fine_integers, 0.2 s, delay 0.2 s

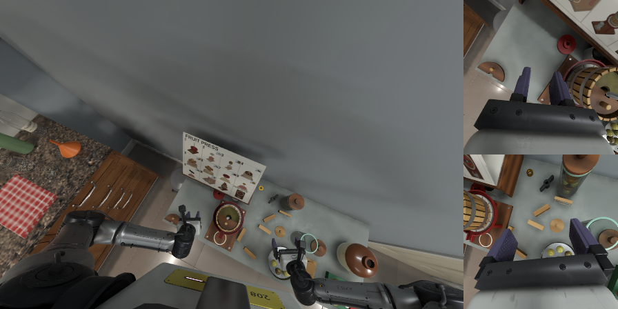R 146 -246 239, 62 15 -77, 23 -97 0, 94. L 173 193 209, 54 12 -83, 21 -98 0, 36. Base. Head 11 69. Camera 215 11 1022, 36 7 -93, 19 -98 0
14622,-24639,23923,-28636,-3288,-10395,9400,17266,19331,20882,-29352,-3143,-8813,3565,0,0,0,1951,11993

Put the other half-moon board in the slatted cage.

14591,-24635,23920,-28635,-3287,-10392,9400,16938,21297,19675,-27881,-7601,-7857,3565,0,-20,0,1942,11987
